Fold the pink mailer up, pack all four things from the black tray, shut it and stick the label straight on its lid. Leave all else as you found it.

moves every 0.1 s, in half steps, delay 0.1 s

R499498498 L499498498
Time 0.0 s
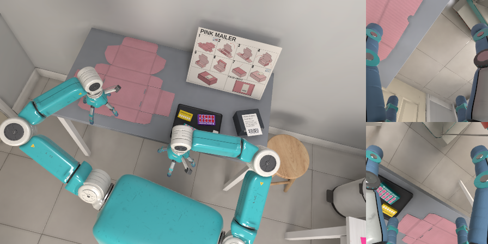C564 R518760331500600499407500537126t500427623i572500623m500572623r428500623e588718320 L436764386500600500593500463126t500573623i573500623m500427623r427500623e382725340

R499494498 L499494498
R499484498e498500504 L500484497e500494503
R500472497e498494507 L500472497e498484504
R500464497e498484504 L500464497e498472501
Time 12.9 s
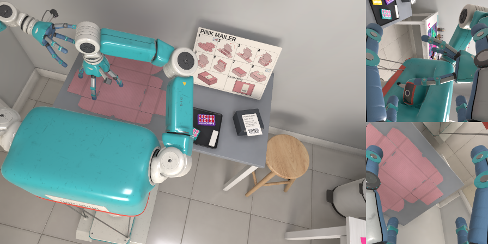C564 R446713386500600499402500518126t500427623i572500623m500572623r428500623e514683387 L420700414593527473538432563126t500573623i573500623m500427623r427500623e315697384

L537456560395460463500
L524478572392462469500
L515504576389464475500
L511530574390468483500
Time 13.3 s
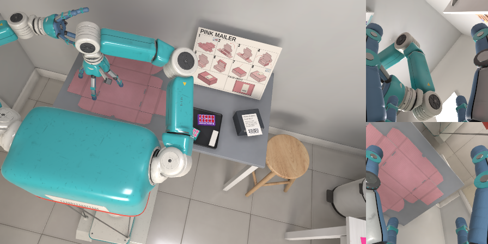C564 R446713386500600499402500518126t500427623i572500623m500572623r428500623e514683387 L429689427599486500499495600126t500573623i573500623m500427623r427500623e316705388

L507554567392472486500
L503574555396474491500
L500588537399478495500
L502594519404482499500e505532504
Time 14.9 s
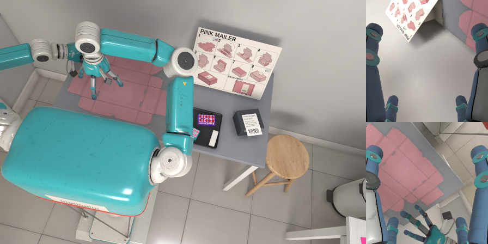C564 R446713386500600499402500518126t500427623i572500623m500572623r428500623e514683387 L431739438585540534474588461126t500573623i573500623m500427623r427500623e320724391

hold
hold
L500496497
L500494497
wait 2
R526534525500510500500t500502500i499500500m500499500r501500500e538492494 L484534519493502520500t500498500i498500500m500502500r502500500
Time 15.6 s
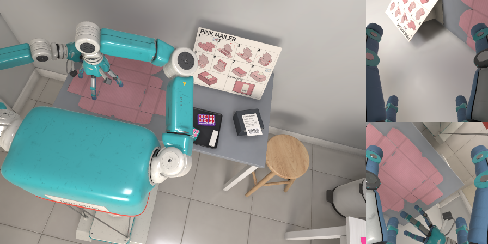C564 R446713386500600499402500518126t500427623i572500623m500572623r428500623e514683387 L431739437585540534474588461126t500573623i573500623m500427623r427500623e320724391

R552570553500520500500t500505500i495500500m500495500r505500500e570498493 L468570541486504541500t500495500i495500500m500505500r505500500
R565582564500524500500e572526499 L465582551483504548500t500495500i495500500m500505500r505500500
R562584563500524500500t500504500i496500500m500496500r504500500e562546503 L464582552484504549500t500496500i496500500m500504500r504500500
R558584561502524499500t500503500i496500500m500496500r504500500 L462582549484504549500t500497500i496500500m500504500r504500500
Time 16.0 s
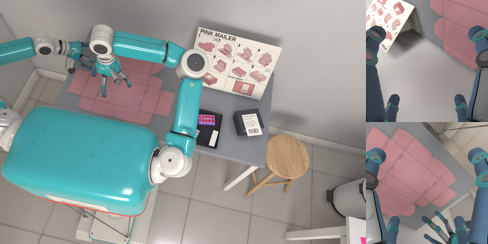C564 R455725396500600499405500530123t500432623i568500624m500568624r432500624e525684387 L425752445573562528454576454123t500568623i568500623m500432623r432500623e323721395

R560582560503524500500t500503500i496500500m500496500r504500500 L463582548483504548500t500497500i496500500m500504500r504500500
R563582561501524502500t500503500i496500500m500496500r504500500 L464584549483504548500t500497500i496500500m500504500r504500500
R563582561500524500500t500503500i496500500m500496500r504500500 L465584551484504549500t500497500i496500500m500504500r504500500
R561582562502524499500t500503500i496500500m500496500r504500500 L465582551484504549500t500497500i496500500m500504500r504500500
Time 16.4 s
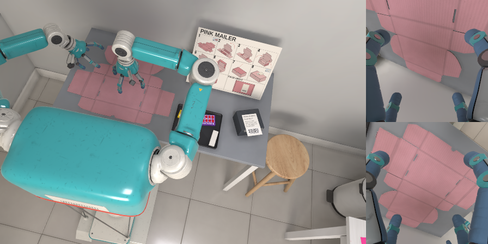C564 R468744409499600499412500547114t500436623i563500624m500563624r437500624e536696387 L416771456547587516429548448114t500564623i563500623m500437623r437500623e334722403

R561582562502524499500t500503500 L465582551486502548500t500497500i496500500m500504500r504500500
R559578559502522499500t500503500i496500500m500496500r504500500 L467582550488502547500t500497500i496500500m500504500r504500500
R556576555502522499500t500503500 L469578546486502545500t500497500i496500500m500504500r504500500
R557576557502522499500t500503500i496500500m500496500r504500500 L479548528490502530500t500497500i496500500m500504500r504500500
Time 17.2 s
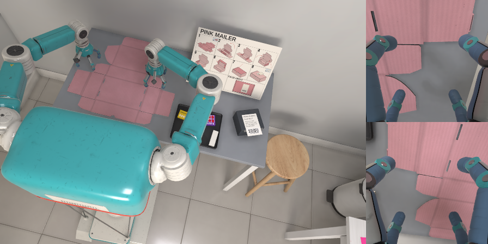C564 R495783438500600500435500576097t500444623i554500624m500554624r445500624e543720385 L404797471500600499416500446097t500556623i554500623m500446623r446500623e363728414

R559580559502522499500t500503500i496500500m500496500r504500500 Lt500496500i496500500m500504500r504500500
R539552538502514499500t500503500i496500500m500496500r504500500 Lt500496500i495500500m500505500r505500500
Rt500503500i496500500m500496500r504500500 L499496498t500497500i495500500m500505500r505500500
R501496502t500504500i496500500m500496500r504500500 Lt500497500i495500500m500505500r505500500
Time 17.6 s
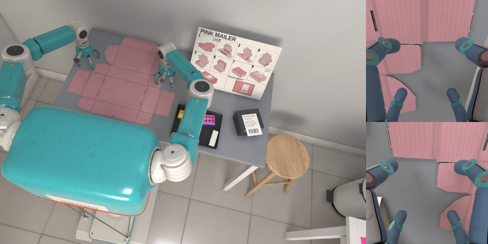C564 R505797448500600499446501584090t500447623i551500623m500551623r449500623e537727386 L404797471500600499416500446089t500552623i550500623m500450623r450500623e363728414

Rt500504500i496500500m500496500r504500500 Lt500497500i495500500m500505500r505500500
Rt500504500i496500500m500496500r504500500 Lt500496500i495500500m500505500r505500500
Rt500503500i495500500m500495500r505500500 Li495500500m500505500r505500500
Rt500503500i495500500m500495500r505500500 Lt500496500i495500500m500505500r505500500
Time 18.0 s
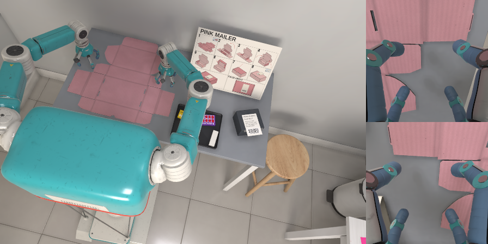C564 R506797449500600500446500584082t500451623i546500623m500546623r453500623e537727386 L404797471500600499416500446079t500549623i544500623m500456623r456500623e363728414

Rt500503500i495500500m500495500r505500500 Lt500496500i495500500m500505500r505500500
Rt500504500i495500500m500495500r505500500 Lt500495500i495500500m500505500r505500500
Rt500505500i495500500m500495500r505500500 Lt500495500i495500500m500505500r505500500
Rt500505500i495500500m500495500r505500500 Lt500495500i495500500m500505500r505500500
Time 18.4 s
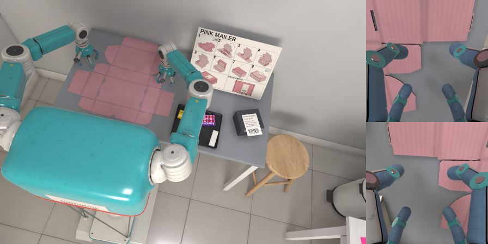C564 R505797449500600500446500584072t500455623i541500624m500541623r459500624e537727386 L404797471500600499416500446069t500544623i539500623m500461623r461500623e363728414

Rt500505500i495500500m500495500r505500500 Lt500495500i495500500m500505500r505500500
Rt500505500i494500500m500494500r506500500 Lt500495500i494500500m500506500r505500500
Rt500505500i494500500m500494500r506500500 Lt500494500i494500500m500506500r506500500
Rt500506500i494500500m500494500r506500500 Lt500494500i494500500m500506500r506500500
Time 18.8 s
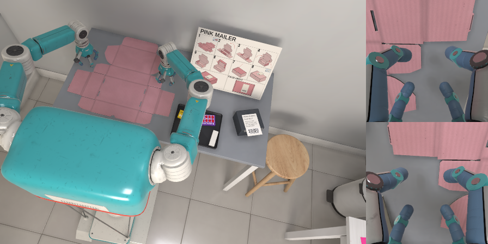C564 R505797449500600500446500584061t500461623i535500624m500535624r464500624e537727386 L404797471500600499416500446057t500538623i533500623m500467623r467500623e363728414

Rt500506500i494500500m500494500r506500500 Lt500494500i494500500m500506500r506500500
Rt500506500i494500500m500494500r506500500 Lt500494500i494500500m500506500r506500500
Rt500506500i494500500m500494500r506500500 Lt500494500i494500500m500506500r506500500
Rt500506500i494500500m500494500r506500500 Lt500494500i494500500m500506500r506500500
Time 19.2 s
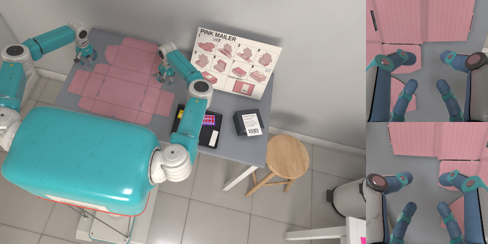C564 R505797449500600500446500584047t500468623i528500624m500529624r471500624e537727386 L404797471500600499416500446043t500530623i526500623m500474623r473500623e363728414

Rt500506500i494500500m500494500r506500500 Lt500494500i494500500m500506500r506500500
Rt500506500i494500500m500494500r506500500 Lt500494500i494500500m500506500r506500500
R498494497t500506500i494500500m500494500r506500500 Lt500494500i494500500m500506500r506500500
Rt500506500i494500500m500494500r506500500 Lt500494500i494500500m500506500r506500500
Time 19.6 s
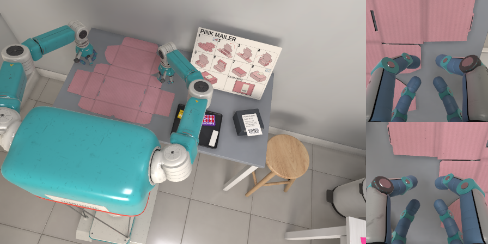C564 R505797449500600500446500584031t500476623i521500624m500521624r479500624e537727386 L404797471500600499416500446028t500522623i519500624m500481624r481500624e363728414

Rt500506499i494500499m500494499r506500499 Lt500494500i494500500m500506500r506500500
Rt500506499i494500499m500494499r506500499 Lt500494500i494500500m500506500r506500500
Rt500505500i494500500m500494500r506500500 Lt500494499i494500499m500506499r506500499
Rt500504500i495500500m500495500r505500500 Lt500494499i493500499m500507499r507500499
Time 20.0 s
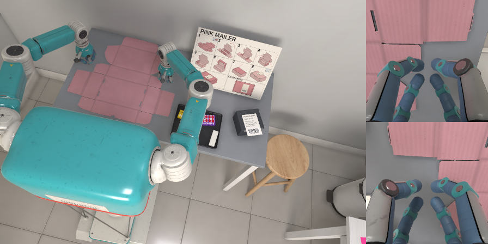C564 R505797449500600500446500584017t500484623i514500623m500514623r485500623e538727386 L404797471500600499416500446014t500515624i513500624m500487624r487500624e363728414

Rt500504500i495500500m500495500r505500500 Lt500495500i494500500m500506500r506500500
Rt500505500i494500500m500494500r506500500 Lt500496500i495500500m500505500r505500500
Rt500505500i494500500m500494500r506500500 Lt500496501i494500500m500506500r506500500
Rt500505500i494500499m500494499r506500499 Lt500495500i495500499
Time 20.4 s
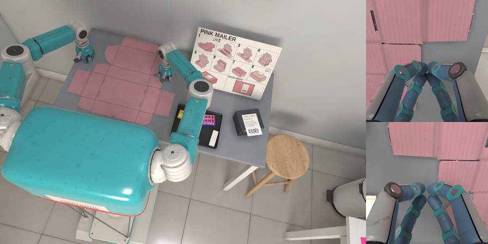C564 R505797449500600500446500584008t500488623i510500624m500510624r490500624e538727386 L404797471500600499416500446005t500510623i508500624m500492624r492500624e363728414

R499502498500502500500t500505500i494500499m500494499r506500499 L499502498t500494500
R494536499t500505500i495500499 L495536504t500495498i492500496m500509496r508500496
R491572502500502500500t500506500 L492572509500502500500t500494497i490500495m500510495r510500495
R493560500t500505497i491500495m500490495r509500495 L493560508i491500495m500509495r509500495
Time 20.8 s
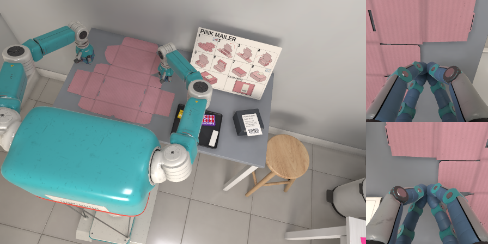C564 R505800449500600500447500585002t500492624i507500625m500508625r493500625e536729386 L404800471500600500416500446002t500507625i507500625m500493626r493500625e364729413

R497520500t500506496i490500495m500489495r510500495 L498520501t500494497i491500495m500510495r509500495
Ri491500496m500491496r509500496 Li491500495
Rt500506497i491500495m500490495r510500495 L499498498m500510495r509500495
R500508500 L500510500
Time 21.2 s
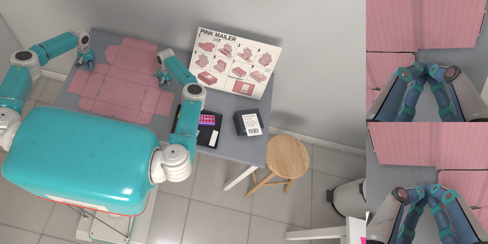C564 R504808449500600500447500585001t500493624i507500625m500507625r493500625e532733386 L403808472500600499415500447001t500507624i507500625m500493625r493500625e368734413

R500520500 L502520499m500509494
R499526498m500491495r509500495 L500524497
R499524496 L498524497m500509495
R496516488 L497514490
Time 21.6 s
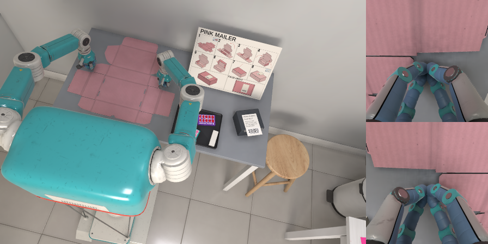C564 R504812449500600500447500585001t500493624i507500625m500507625r494500625e530736386 L403812472500600499415500447001t500507624i507500625m500493625r493500625e370736412

R496504481 L494512479t500492495i488500493m500513493r512500493
R495504474r508500495 L493512470t500484489i476500483m500524483r524500483
R494504469i492500496 L489510466498500501500t500476482i467500472m500534472r533500472
R492504466e530496493 L490510463i467500472m500534472r533500472e462498496
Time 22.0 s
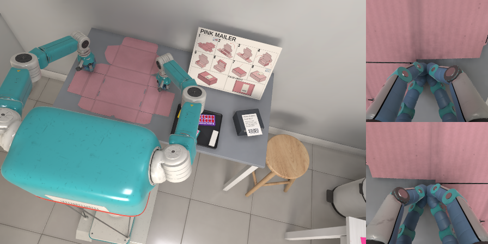C564 R503814446500600501447500585001t500493624i506500624m500507625r493500625e533736384 L402813470500600501415501447000t500507624i506500624m500494624r494500624e366737412

R491504464t500505497m500492496 L488508461
R490506457498500501500i493500496r508500496 L486508455
R490506453t500512493i483500489m500482489r518500489 L486508451
R489506448t500520487i472500478m500471478r528500479 L485508449
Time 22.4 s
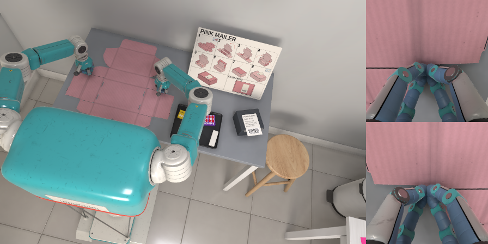C564 R501814439500600501447499585001t500493624i506500624m500507625r493500624e540735383 L401813463500600501415501447000t500506623i505500624m500494624r495500624e357735410

R489506448t500524483i467500472m500467471r533500472 L485508449
R488504451m500467472 L486508451
R490504453 L487508450
R492504459m500467473r533500473 L488506457
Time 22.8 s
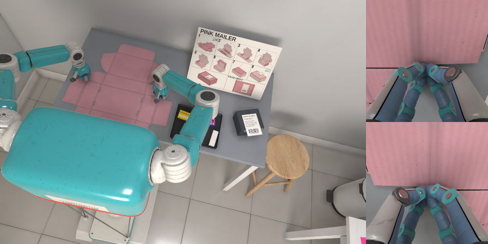C564 R499814430500600501447499585000t500494623i505500623m500506624r495500624e546735380 L398813453500600501415501447000t500506623i505500624m500494624r495500624e348735408

R494504469 L490506467
R497504482 L493506480
hold
hold
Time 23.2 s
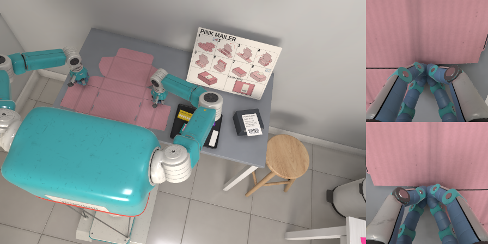C564 R498814424500600501447499585000t500494623i505500624m500506624r495500624e549736379 L397813447500600501415501447000t500506623i505500624m500494624r495500624e344734406

R500458497 L497460500
R498420497501500504500t500522484i468500474r532500473e521454502 L506422501e492454509
R475430466510498527500t500514490i478500483m500477482r522500482 L537428482500500497500
R451472422520494550500t500497497i499500495m500499494r501500494 L567468453498500494500
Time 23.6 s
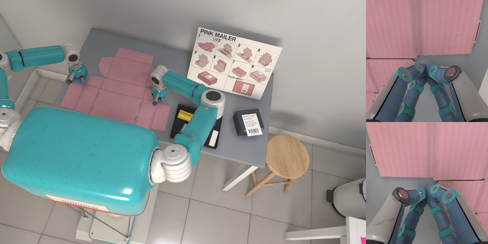C564 R498805424499600501447498585000t500494623i505500624m500506624r495500624e551731379 L398805448500600500415500447000t500506623i505500624m500494624r495500624e343729407

R441492401524494562500t500485500i515500499m500515499r485500499 L583488441497500492500
R437492399525494564500t500484501i517500500m500516500r483500500 L584490442498500491500t500484489i475500482m500526481r525500482
R437492399525492564500 L581490442497500490500t500490494i484500490m500517490r516500490
R437492399525492564500m500508501 L581490442497500490500t500497497i494500496m500507496r506500496
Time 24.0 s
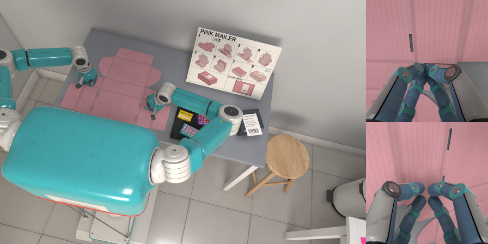C564 R485801406458589516452463580018t500483623i514500622m500515622r486500622e569738362 L414801437506600499415504447000t500506623i505500624m500494624r495500624e348730409

R436492401525494564500 L583492441497500492500m500507496
R438496404527494560500 L577492445497500492500t500496497r507500496e546510511
R447508419538496534500 L546492465i493500496r507500496
R455518439550502503500 L513496488500500497500t500496498
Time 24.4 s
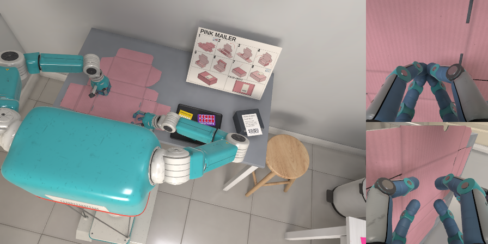C564 R471799385422557527474431568032t500477624i523500623m500522623r477500623e575753339 L432800425512599496416508447001t500508623i507500624m500493624r493500624e357733411

R460524453556508481500 L499498498m500507496
R467528460558512471500
R471530464560514467500
R471530464560514467500
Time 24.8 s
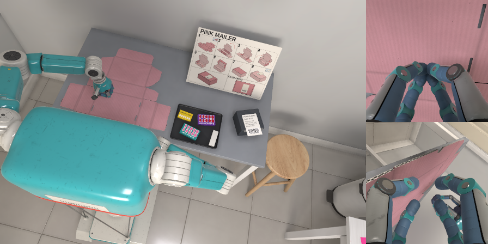C564 R463804375428546551470412536032t500477624i523500623m500523623r477500623e563775311 L434800424513599497416510447002t500508623i507500624m500493624r493500624e358733411

R468530464562512469500
R469530466557512470500 Li494500496m500507496r506500496
R481518474536508481500
R493506488
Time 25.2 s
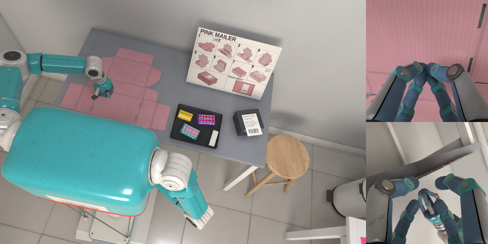C564 R457811368444532576451413500032t500477624i523500623m500523623r477500623e539783279 L434800424513599497416510447002t500508623i507500624m500493624r493500624e358733411

R500500500502500499500
hold
R498500504 L500504500
R493510530 L502538503r506500497
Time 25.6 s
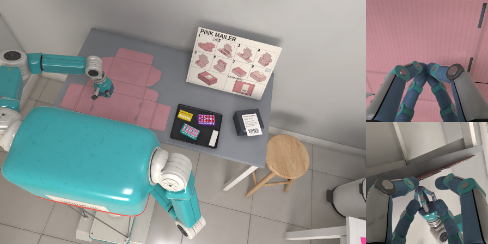C564 R456811367446530579448415496032t500477624i523500623m500523623r477500623e534782274 L434800424513599497416510447002t500508623i507500623m500493624r493500623e358733411

R486520558500498500500 L504570505500498500500
R477520560 L501562504
R475514544t500506499i496500500m500496500r504500500 L500536503
R486506521i495500500m500495500r505500500 L499520498i494500497
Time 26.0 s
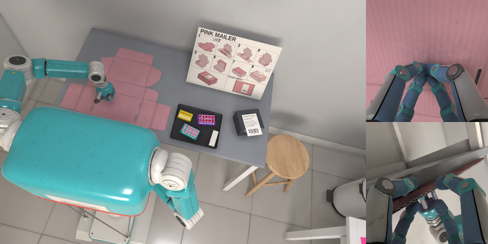C564 R453815377445530578448415496032t500477624i523500623m500523623r477500623e532787284 L434811425513599496416509446002t500508623i507500623m500493624r493500623e360739410

R495500506t500506500i495500500m500495500 L500518497m500506497
Rt500504500i495500500m500494500r505500500 L500516497t500493496i489500494m500512493r511500494
Rt500504501i495500500m500495500r506500500 Lt500485490i477500484m500524483r523500484
Rt500505500i495500500m500494500r506500499 Lt500478484i468500473m500533472r532500474
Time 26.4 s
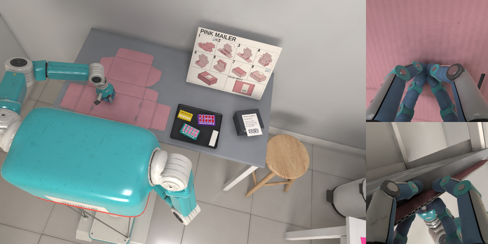C564 R451816379445530578448415496019t500485623i517500623m500517623r480500624e531788287 L434813425513599497416510446000t500507622i506500623m500493624r494500623e361741409

Rt500505500i494500500m500494500r507500499 Lt500478485i468500474m500532473
Rt500505500i494500500m500494500r508500499 Lm500532474r531500475
Rt500505500i494500500m500494500r508500499
Rt500505500i493500499m500494499r509500498
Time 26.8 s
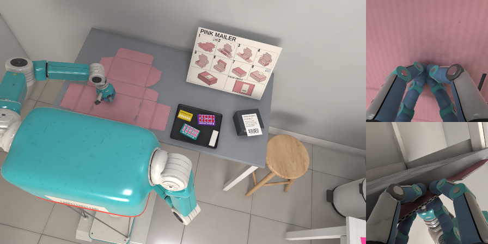C564 R451816379445529578448415495008t500490623i514500624m500511624r481500625e531788287 L435813425514599498416510446000t500506622i505500623m500494623r495500622e361741409

R500498503t500505500i491500498m500493499r510500498 Li468500474r531500475
R502480509493500500500t500500499i490500498m500499499r511500498 Lm500533474
R504460515482500503500m500499499 Lt500478486r532500475
R508448527463500510500t500500499i494500498r511500498 Lt500478485
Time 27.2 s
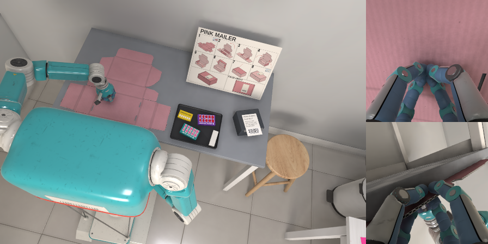C564 R451815379445531578448415497002t500493624i511500626m500508625r484500626e532788289 L435813425514599498416510446000t500506622i505500623m500494623r495500622e361741409

R508450534439502515500t500507497i488500493m500491495r509500495 Lm500533473
R506458538428500517500t500516491i476500484m500479487r519500488 Li467500473r532500474
R504468539428500517500t500523485i466500474m500470478r527500479
R507476542428500517500t500524483i465500472m500469476r529500477
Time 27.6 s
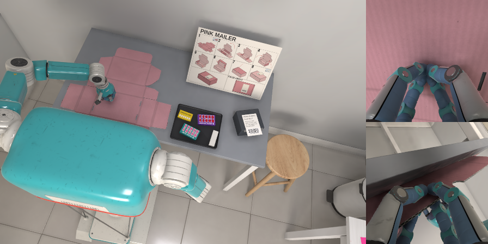C564 R453806384441554560456416532001t500492623i509500625m500507623r491500624e543787313 L435813426514599498416511446000t500505623i505500624m500494624r495500623e361741409

R509482546428500517500
R510490547426502515500t500522484i467500473
R512498549425502513500m501470475r528500478
R512508549424502515500
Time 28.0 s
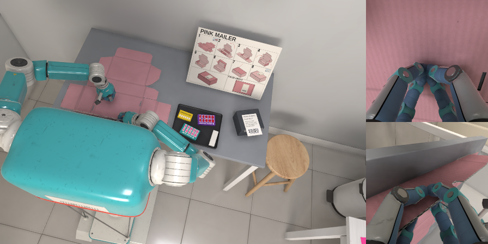C564 R454802391433569526465439571000t500493623i508500624m500507623r492500623e546780336 L435813426514599498416511446000t500506623i505500624m500494624r495500623e361741409

R512514546426502515500
R512524543432500513500m501469475r527500479
R512526539446500511500m501469475
R505516506494500499500t501522484m501469475r526500480
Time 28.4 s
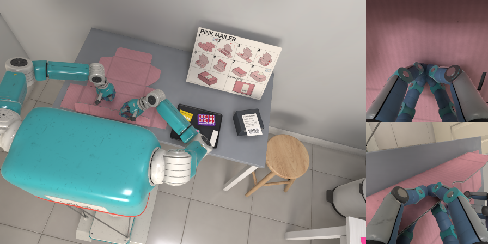C564 R455803401424563485470485594000t500494623i507500624m500507623r492500623e540774354 L435813426514599498416511446000t500506623i505500624m500494624r495500623e361741409

R497502472545500486500t501522484m502469475
R492496453568500481500t501522484m502468474
R492498453567500483500t501522484m502468474
R494508469542498489500t501522484i468500474m502468474
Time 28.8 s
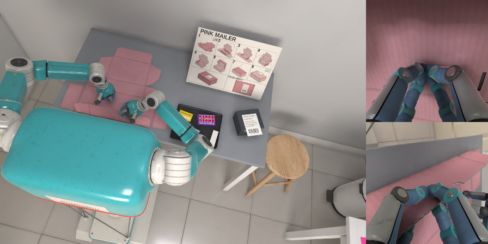C564 R455802397428569502469464588000t500494623i507500624m500507623r492500623e545776347 L435813426514599498416511446000t500506623i505500624m500494624r495500623e361741409

R499516488515498496500t501522484m502468474
Rt501522484m502468474
Ri468500473r529500476
hold
